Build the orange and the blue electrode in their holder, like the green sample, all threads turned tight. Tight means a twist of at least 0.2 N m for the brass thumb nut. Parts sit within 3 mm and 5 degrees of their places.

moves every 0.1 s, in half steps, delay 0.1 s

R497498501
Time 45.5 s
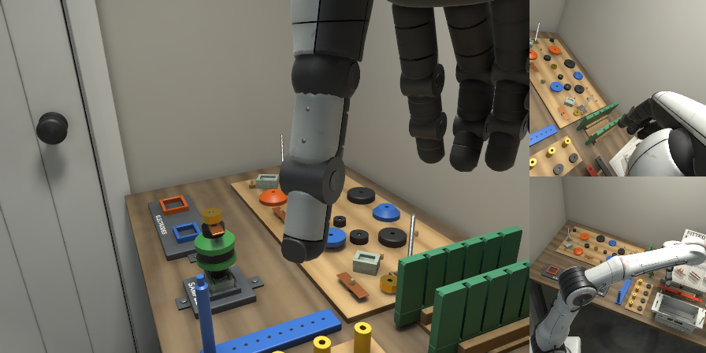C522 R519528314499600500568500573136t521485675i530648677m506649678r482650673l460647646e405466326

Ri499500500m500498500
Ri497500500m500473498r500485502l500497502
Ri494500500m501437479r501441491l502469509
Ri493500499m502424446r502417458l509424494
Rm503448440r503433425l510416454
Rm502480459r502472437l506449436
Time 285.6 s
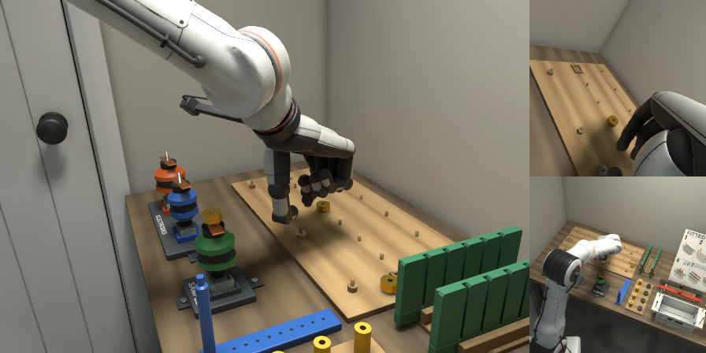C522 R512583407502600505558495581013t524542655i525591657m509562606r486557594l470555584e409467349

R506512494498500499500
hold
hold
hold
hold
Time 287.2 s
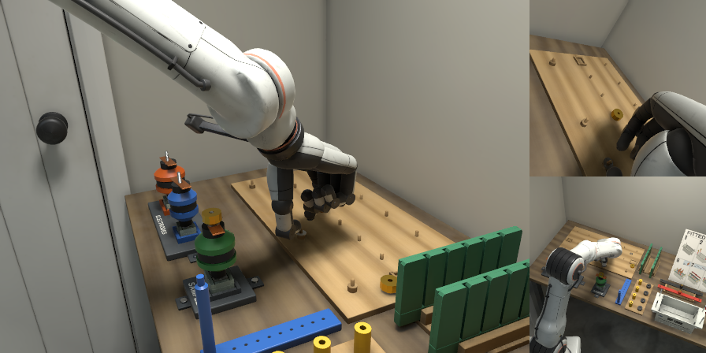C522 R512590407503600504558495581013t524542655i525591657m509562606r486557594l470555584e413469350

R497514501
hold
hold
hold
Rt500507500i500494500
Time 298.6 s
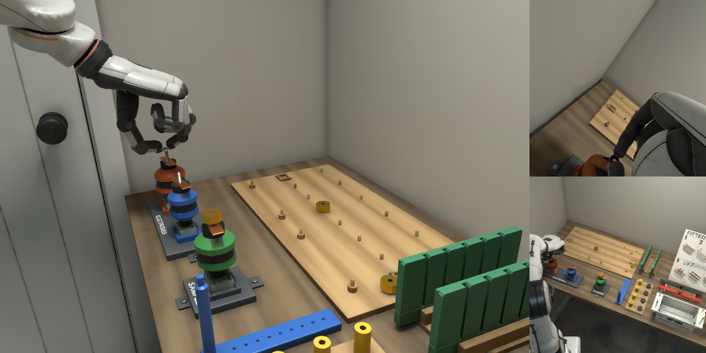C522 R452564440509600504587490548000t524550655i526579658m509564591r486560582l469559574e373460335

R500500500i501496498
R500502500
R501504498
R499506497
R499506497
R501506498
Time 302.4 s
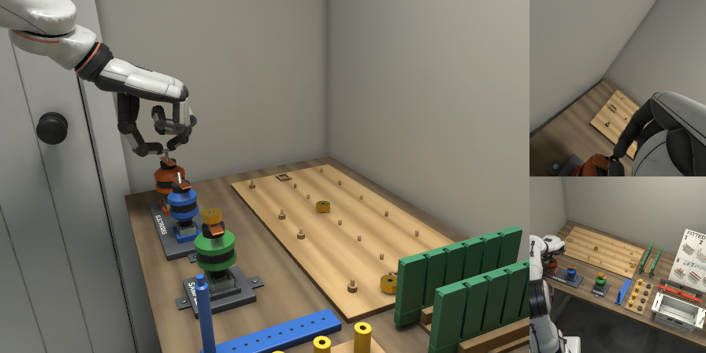C522 R452565440509599504587490548000t524550654i526579657m509564591r486560582l469559574e373460336

R501496496
hold
hold
R499500497
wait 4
R500502500
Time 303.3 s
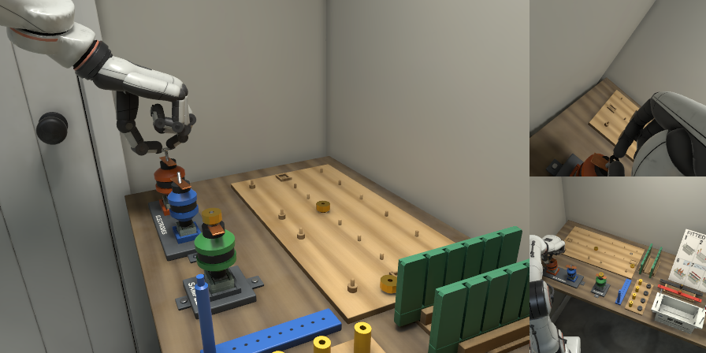C522 R452565439509599504587490548000t524550654i526579657m509564591r486560582l469559574e372460335

R500504500
R501506498
R499506497
R499504497
R501498498
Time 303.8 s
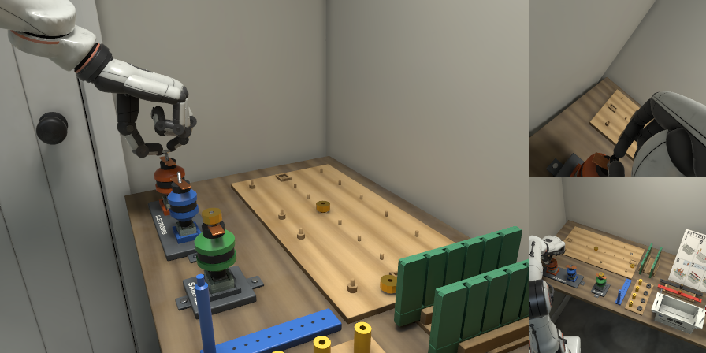C522 R452566440509599504587490548000t524550654i526579657m509564591r486560582l469559574e373460336

R501498498
hold
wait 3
R498496499500502500500
R498492499
R503492499
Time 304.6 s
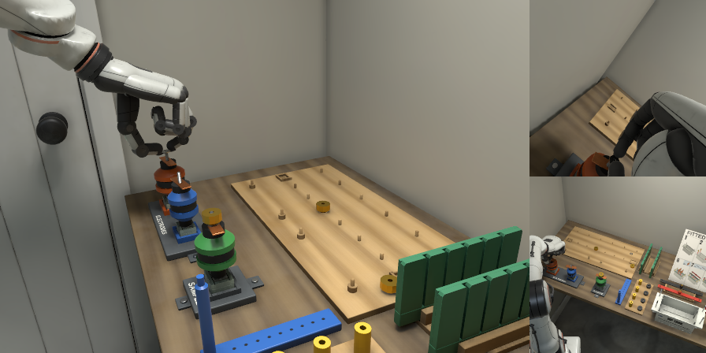C522 R452566439509599504587490548000t524550654i526579657m509564591r486560582l469559574e373460336

hold
hold
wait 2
R500502500
R500504500
R501504498
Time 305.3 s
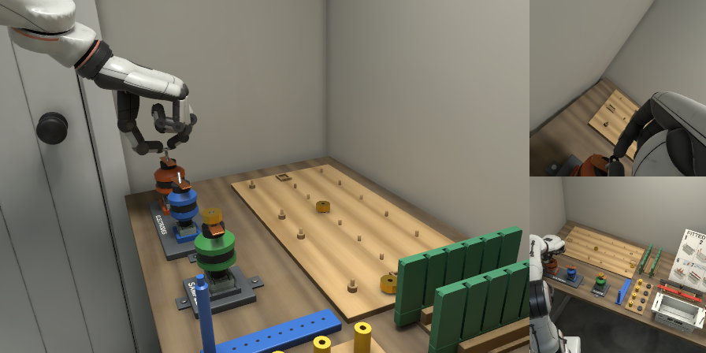C522 R452565440509599504588490547000t524550654i526579657m509564591r486560582l469559574e373460336

R501504498
R501506498
Rt502503499
R501502498
hold
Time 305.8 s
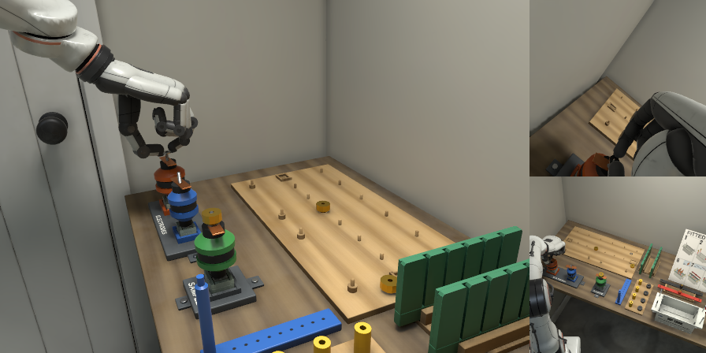C522 R452566440509600504588490547000t524550654i526579657m509564591r486560582l469559574e373460336

hold
hold
R498506499
R498514499
R499516497
R501510498
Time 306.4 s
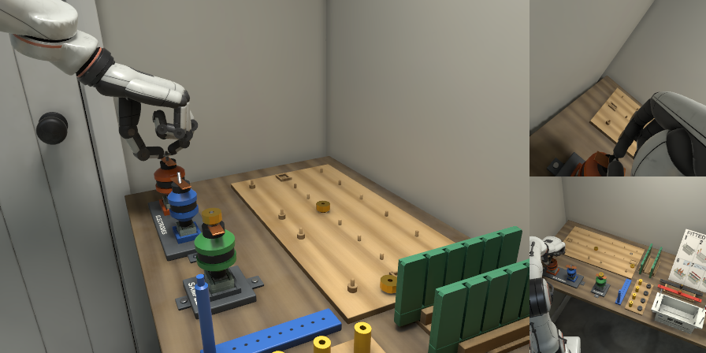C522 R452568440509599504588490547000t525550655i526579657m509564591r486560582l469559574e374460337

R501504498
hold
hold
Rt500503499i500497498
Rt500501500i500499500
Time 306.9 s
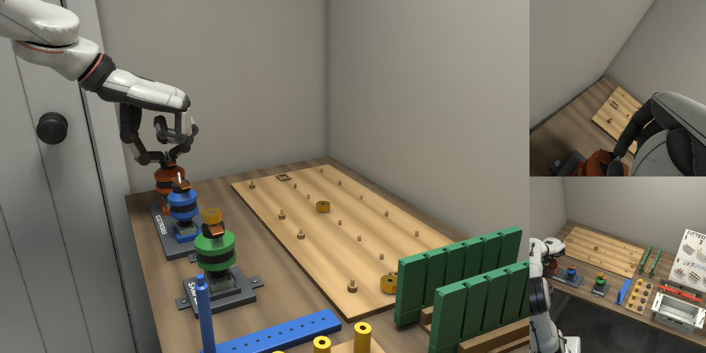C522 R452570440509599504588490547000t525550655i526579657m509564591r486560582l469559574e374460338

R500496500t500499500i500501500
Rt500498500i500502500
Rt500497500i500502500
Rt500496500i499505500m500499502r500499502l500499502
Ri499507500m500499507r500500505l501497504
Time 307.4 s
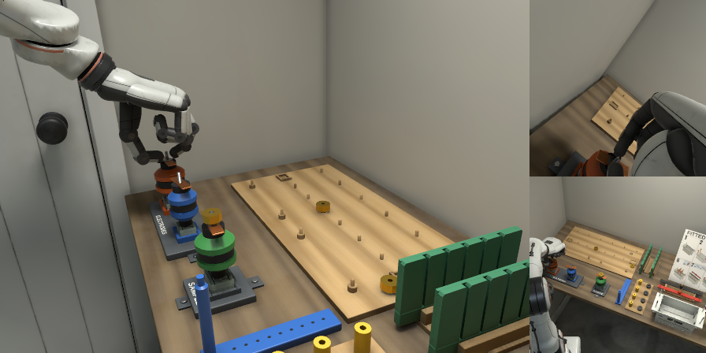C522 R452569440509599504588490547003t525547655i526581657m509564591r486560582l469559574e374460338

Rt500500499i499505499m499499510r500499505l501497505
Rt500501500m499500508r500500505l501497504
Rm500499505r500501504l501498504
Rm500500503r500500503l501500502
Rm500500503r500500503l501500502
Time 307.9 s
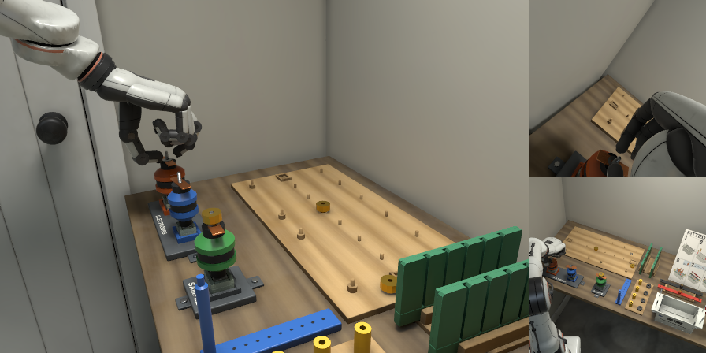C522 R452569440509599504588490547006t525546655i525587657m509561603r486559590l470554581e374460338

R499498497l500501502
Rr500499502
R501498498l500501502
Rr500499501
Rr500499501
R501496498t500497500i500503500
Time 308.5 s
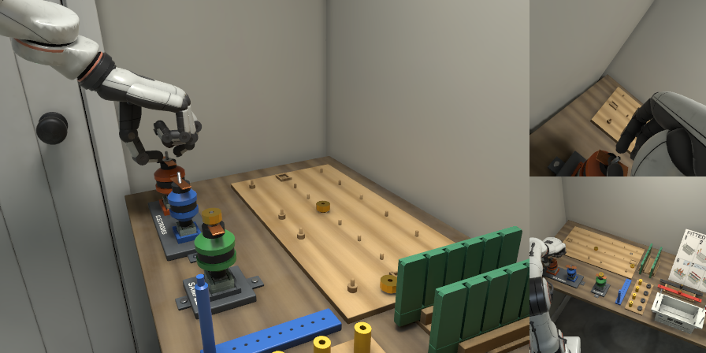C522 R452569440509599504588490547006t525546655i525587657m509561605r486558593l470555584e374460338

R505480496t500495500i500504500
R513466492500502500500
R535472480502510501500m500500501
R560488467501518503500
R579504456499526502500
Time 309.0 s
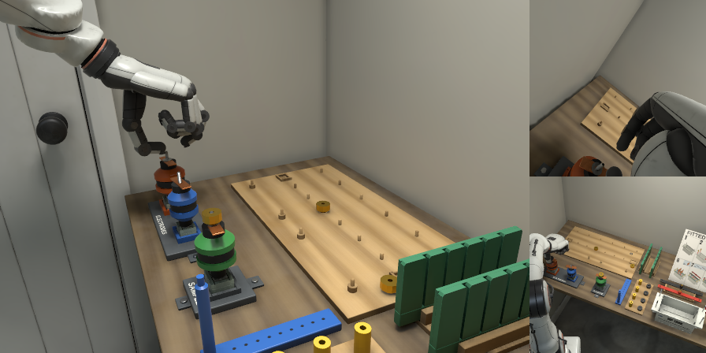C522 R458564437509600504590490543013t525541655i525591657m509562605r486557594l470555585e373460336

R587516452500534500500
R591520452500538500500
R592522450500538500500
R592520450498538499500
R589520451498538499500
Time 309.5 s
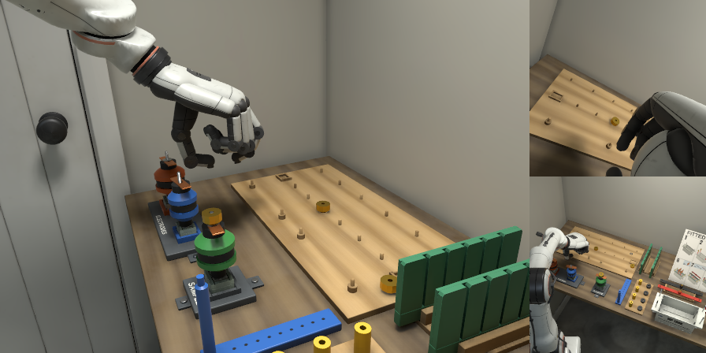C522 R482569424507600502599493512014t525541655i525591657m509562606r486557594l470555585e380460345

R589520451499538497500
R592522450499538497500
R591520452498536499500
R592520450498538499500
R589520451499538497500
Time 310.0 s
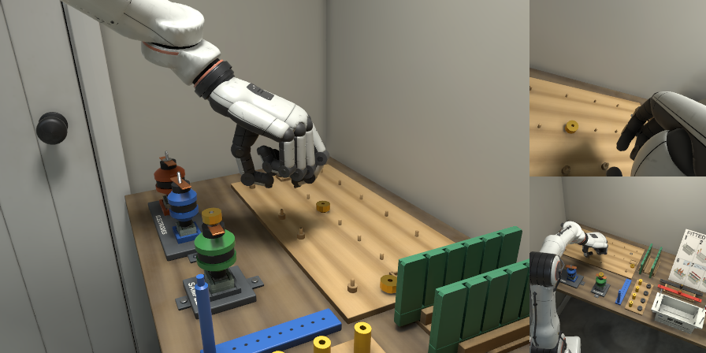C522 R506574411505600499597494478014t525541655i525591657m509562606r486557594l470555585e395464356

R591522449499538497500
R592522450500538500500
R592520450500538500500
R589520451498536499500
R586520453498534499500
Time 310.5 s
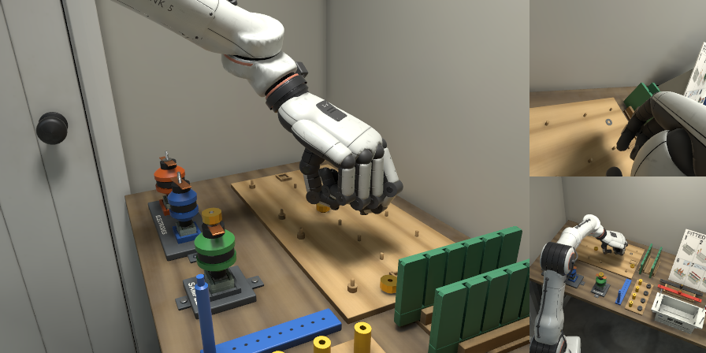C522 R531580398503600498584496445014t525541655i525591657m509562606r486557594l470555585e415473364

R575518458499532497500
R566514464499528497500
R555514471498522499500
R544514476498518499500
R528516483499510497500
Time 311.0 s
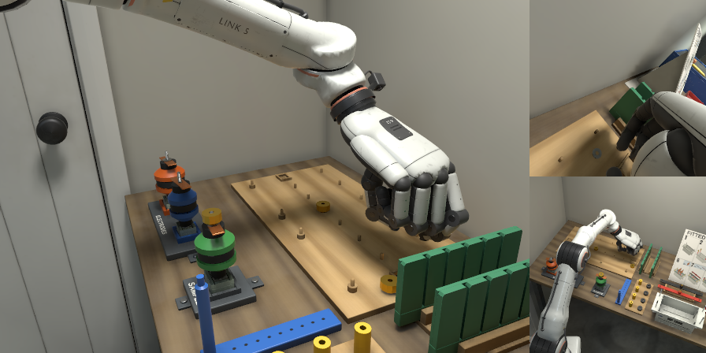C522 R550585388502600497567496425014t525541655i525591657m509562606r486557594l470555585e433488368

R517516489
hold
hold
R497498501
hold
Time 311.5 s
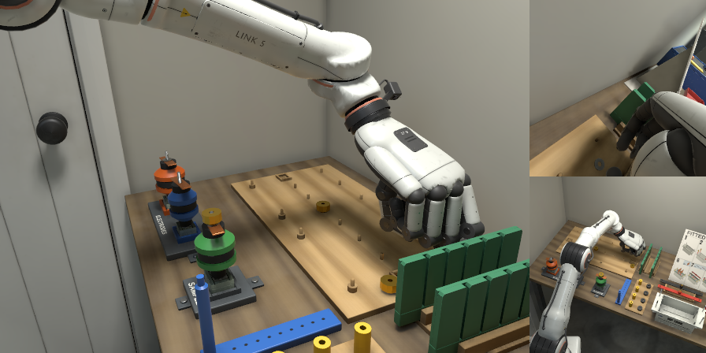C522 R553588386503600497565496424014t525541655i525591657m509562606r486557594l470555585e437492368

hold
hold
R497496501
R494496501
hold
hold
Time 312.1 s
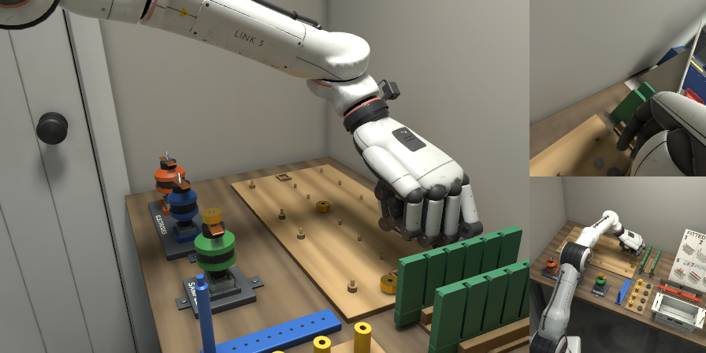C522 R553588387503600497565495424014t525541655i525591657m509562606r486557594l470555585e437492368

hold
R505510503
R512520508
R512526508
R508524505
R502520504
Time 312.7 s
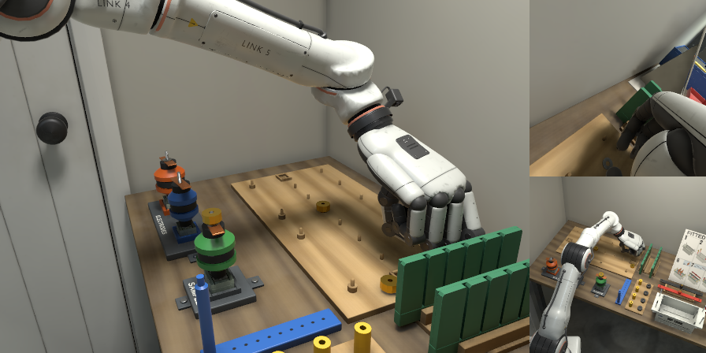C522 R555592388503600496565496424014t525541655i525591657m509562606r486557594l470555585e439495370

R499514502
R498506499
hold
hold
Rt500506500i500495500
hold
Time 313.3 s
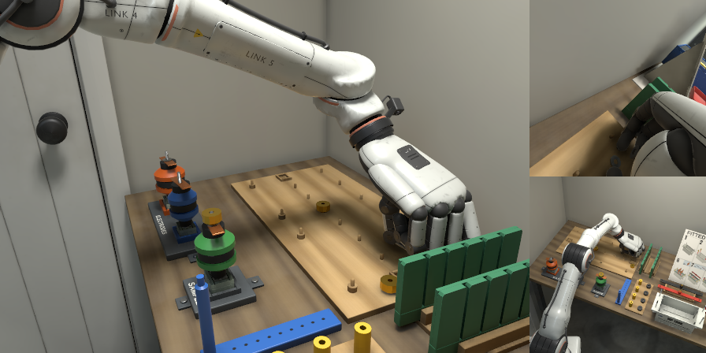C522 R555595389503600497565496424014t524541654i525591657m509562606r486557594l470555585e440497370

Ri500495500
Ri501495500
Rt500501500i501495500
Rt500502500i501495500
Rt500503500i500495500
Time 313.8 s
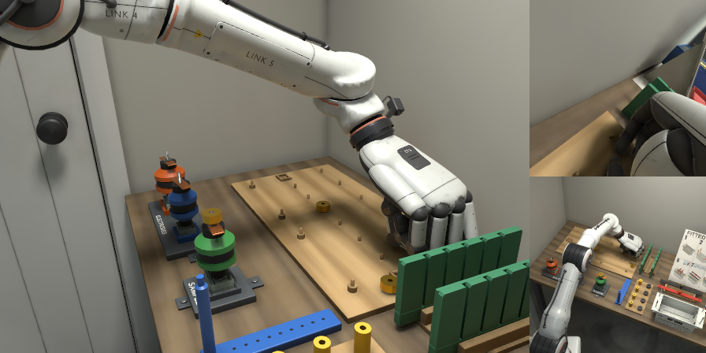C522 R556595388503600497565495424004t524548654i526584657m509561606r486557594l470555585e440497370

Rt500504500i500495500
Rt500499500i500499500
R496504499t500501499i500498499m500500499r500500499l501500499
Rt500503498i500497498m500500495r500500496l501500496
R496502499
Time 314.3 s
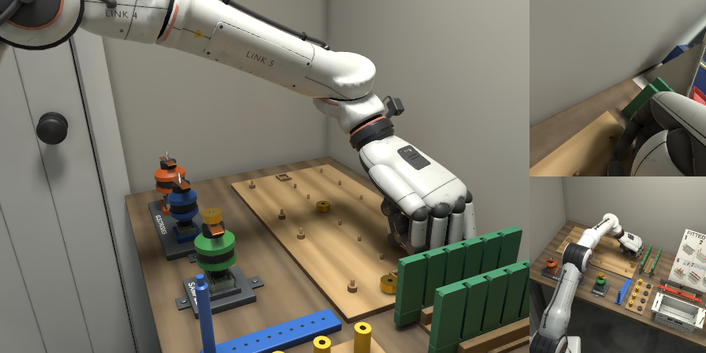C522 R556595388503600497565495424001t524549654i526580656m509561605r486557593l470555584e440497370

R496500499499500502500t501504499i501496499m500500495r500500496l501501496
Rm500500495r500500496l501501496
R498502499r500501496
R498502499m500500496r500501496l500501497
Rm500500496r500501496l500501497
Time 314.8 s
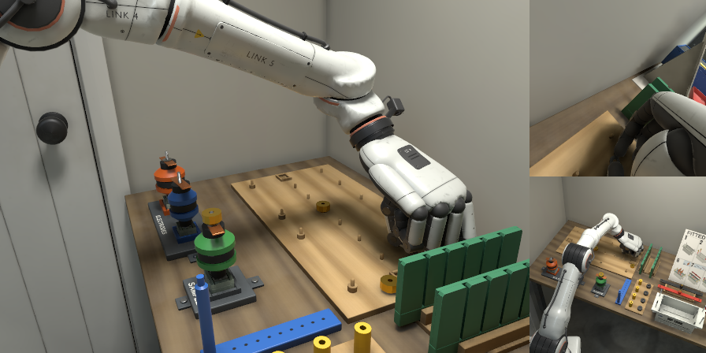C522 R555595388503600496565495424001t525549654i526580657m509562597r486557586l470557577e440497370

R498494499
R498490499m500501497r499502498l500501498
R498480499
R496468499t500503499i500497498m500501500l500501500
R487458501500498500500t500502499i500498498m500500502r500500501l501499502
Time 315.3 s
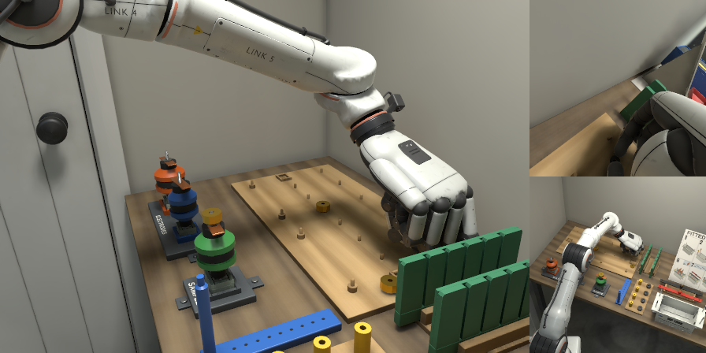C522 R555592388503600496565495424001t525549655i526580657m509563592r486559582l469558574e440497370

R472454506500494500500m500500503r500500502
R447454511500488500500m500500503r500499503l501499502
R422462516500480500500i500498499
R408466521500474500500
R403468520500472500500t500503499i500497499l500500501
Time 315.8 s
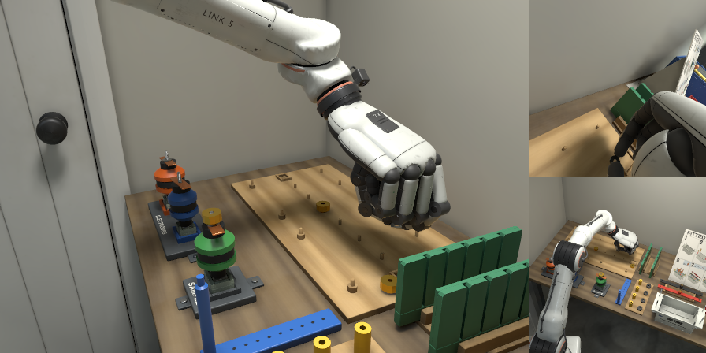C522 R542582391504600497574495432001t524549655i526580656m509563595r486558585l470557577e429484367

R400470521500472500500r500501499
R398470521499472502500t500504499i501496499m500500499l500500499
R398468521501472503500t500504498m500500498r500501498l501501498
R400470521501472503500m500500497r500501497l501501498
R400468521501472503500t500505498l500501498
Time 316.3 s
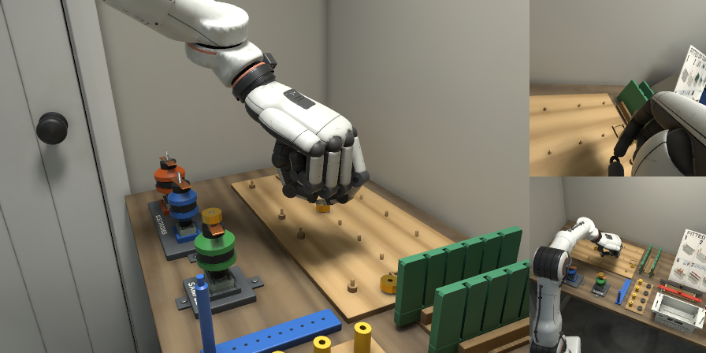C522 R515573397505600498589494454001t524549655i526580657m509563594r486560584l469558576e405467359

R398468521501470503500
R399468523501470503500
R400470521501472503500
R403470520499472504500
R408470521499474504500
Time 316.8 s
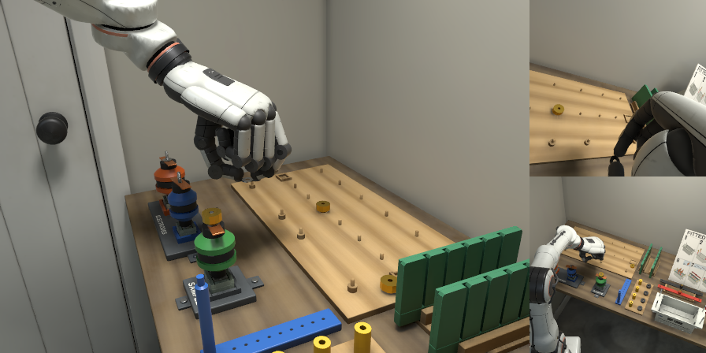C522 R488566403506600499598494480001t524549655i526580657m509563592r486560582l469558574e382460345

R413472520501476503500
R424476517501478503500
R436480513499480504500
R446484513499484504500
R460492510501488503500
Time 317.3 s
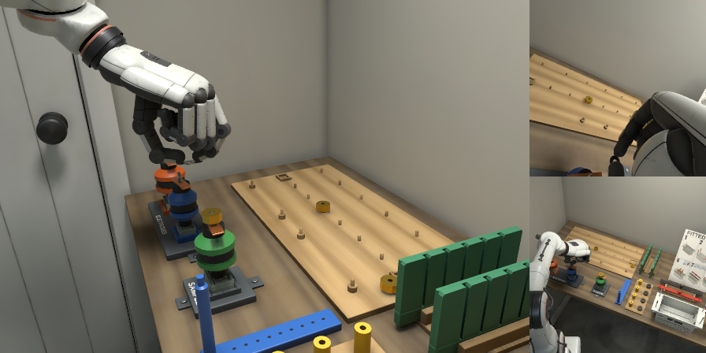C522 R467559408506600499600494501001t524549655i526581657m509563592r486560582l469558574e367461331

R476504508
R488510504
Rt500503499l501500500
Rm500500502r500499502l501499501
Rm500500503l501499502
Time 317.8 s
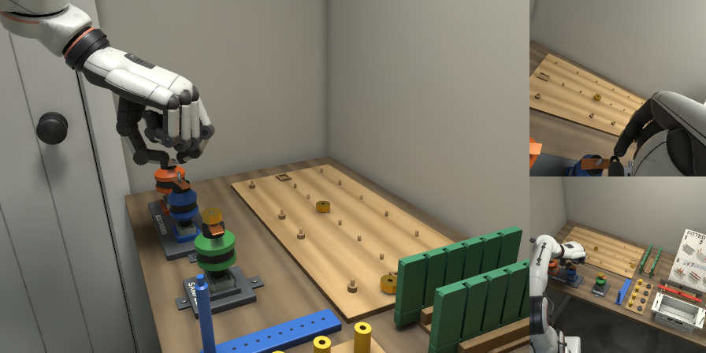C522 R462560409505600500600495505001t524549655i526580657m509563592r486560582l469558574e365461327

Ri500497498m500500503r500499503l501499502
R501498498502500501500t501503499l501500502
R502500501
R503510509501500503500
R503518517
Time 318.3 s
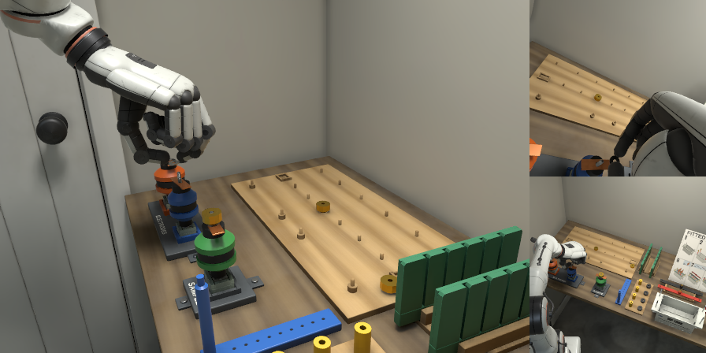C522 R462560409505600500600495505001t524549655i526580657m509562595r486559585l470557577e365461327

R503520514499500502500
R503516507
R502508501502500501500
hold
R500498500500500500500
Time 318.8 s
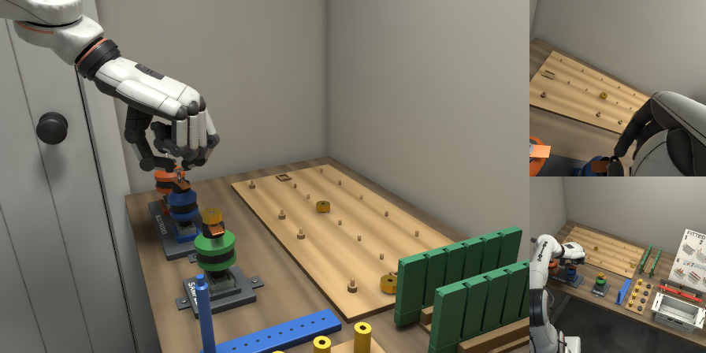C522 R463564412503600500600497505001t524549655i526580657m509562595r486559586l470557577e368461331

R500498500
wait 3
R501500498
hold
R501500498
hold
hold
R501500498
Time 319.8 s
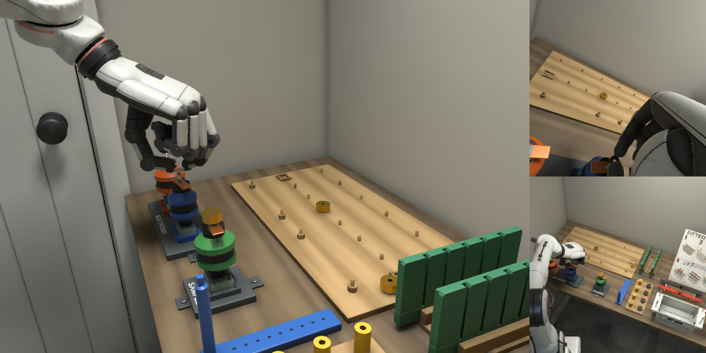C522 R463564412503600500600497505001t524549655i526580657m509562595r486559586l470557577e368461331

R501502498
R498504499
R498506499
R498506499
R499506497
hold
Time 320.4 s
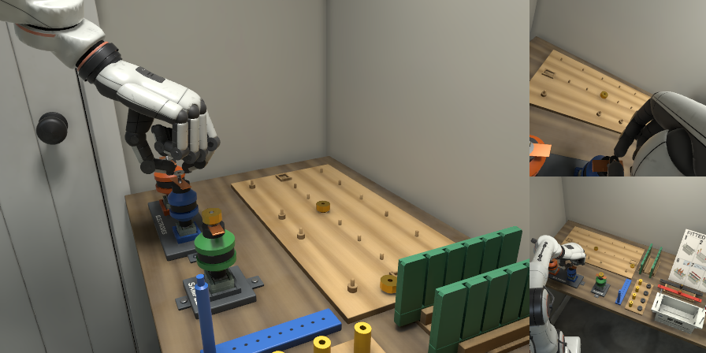C522 R463566412503600500600497505001t524549655i526580657m509562595r486559586l470557577e369461332

hold
R500500500
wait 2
R501506498
R501514498
R498516499
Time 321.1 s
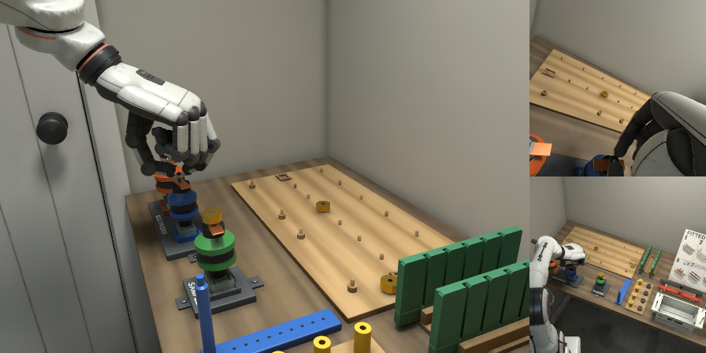C522 R463567412503600500600497505001t524549655i526580657m509562595r486559586l470557577e369460332

R500510500
R500504500
hold
hold
hold
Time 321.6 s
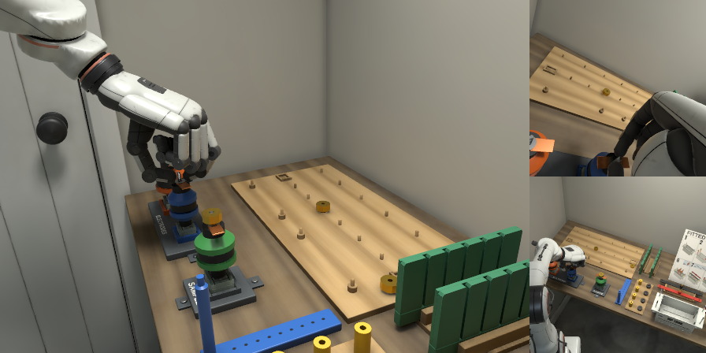C522 R463569412503600500600497505001t524549655i526580657m509562595r486559586l470557577e370460333

Rt500502499i500499499
R501498498t500500501i500499500
Rt500499500i500501500
Rt500498500i500502500
Rt500495500i499506500m500500503r500499502l500499502
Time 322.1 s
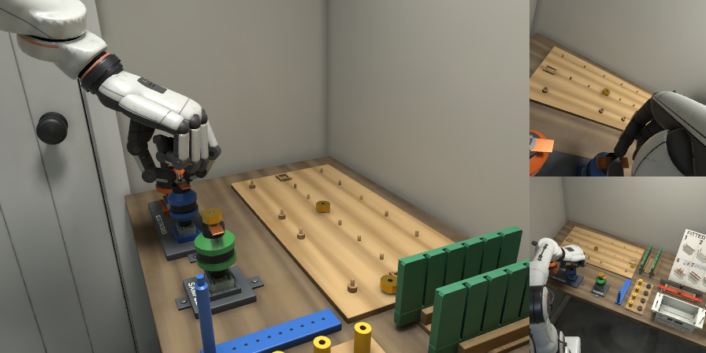C522 R463569412503600500600497505001t524549655i526580657m509562595r486559586l470557577e370460333

Rt500496500i499507500r500500503l500498503
Rt500499500m499501505r500500503l501498504
Rm499500503r500500503l501499503
Rm500500503r499500503l500500503
Rt500500499m500500503r499500503
